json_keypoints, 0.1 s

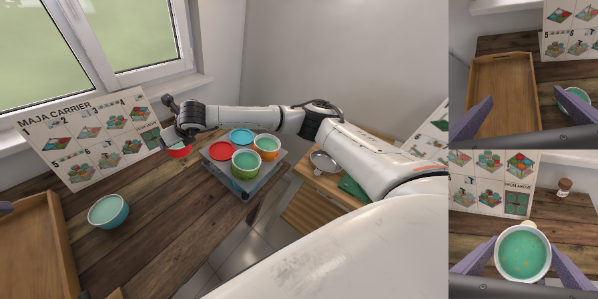R 611 -41 155, 63 19 -75, 29 -96 0, 104. L 435 404 232, 49 20 -85, 39 -92 0, 128. Base. Camera 144 -33 548, 64 -29 -72, -41 -91 0
{"right": {"points": [535.7, -63.9, 245.3, 593.3, 18.2, 155.0, 629.1, -100.1, 154.9]}, "left": {"points": [376.3, 380.2, 334.2, 463.0, 336.0, 232.3, 406.0, 472.4, 231.8]}, "base": [0.0, 0.0, 0.000]}

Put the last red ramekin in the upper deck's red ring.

{"right": {"points": [517.7, -108.7, 255.0, 583.0, -37.7, 164.6, 606.6, -146.2, 164.6]}, "left": {"points": [375.8, 379.9, 334.2, 462.6, 335.9, 232.2, 405.5, 472.2, 231.9]}, "base": [-0.1, 0.0, 0.000]}
